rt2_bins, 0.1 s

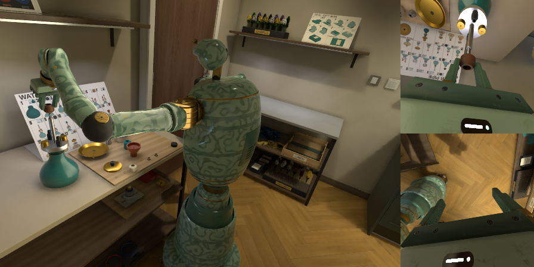R 192 -568 175, 0 0 -100, 0 -100 0, 110. L 519 513 350, 47 -2 -88, 5 100 0, 35. Base. Camera -384 918 716, 44 -78 -44, -83 -54 13

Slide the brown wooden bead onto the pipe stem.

0 128 128 128 128 128 128 0 127 128 127 128 128 128 198 128 128 128
